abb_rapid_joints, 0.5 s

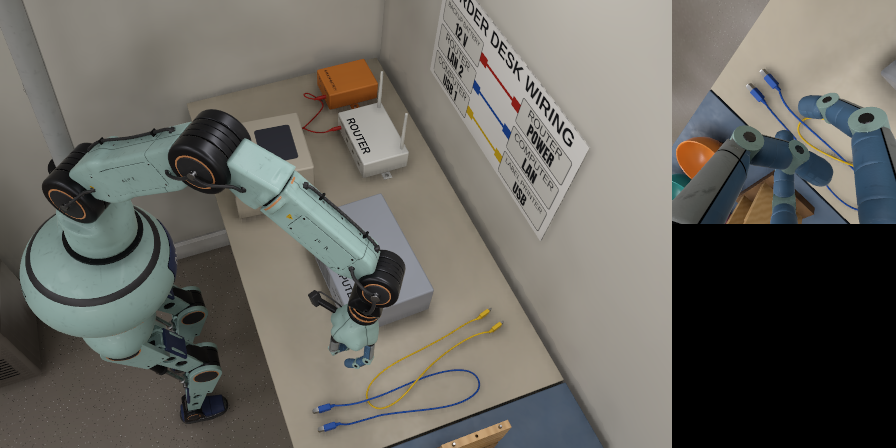R joints 43 44 78 -12 65 -49, 357 -423 156, -31 -6 -95, 93 20 -31, 33, tips 0 28 103, 20 11 146, -20 12 146. Torso joints 304. Base. Camera 186 -856 1308, 19 52 -83, 94 -34 1
MoveAbsJ [42.7,44.5,77.7,-11.8,65.1,-48.9], vmax, fine, tool0;
g_MoveTo 33.0;
Set_thumb [0.0,28.2,102.6];
Set_index [19.6,11.1,146.1];
Set_middle [-19.6,11.5,146.4];
Set_torso [303.5];
Set_base [0.0,0.0,0.0];

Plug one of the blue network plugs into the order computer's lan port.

MoveAbsJ [48.1,60.0,60.7,-9.1,71.0,-37.0], vmax, fine, tool0;
g_MoveTo 32.7;
Set_thumb [0.0,28.1,101.8];
Set_index [19.8,10.8,146.2];
Set_middle [-19.5,11.4,145.7];
Set_base [0.1,0.0,0.0];
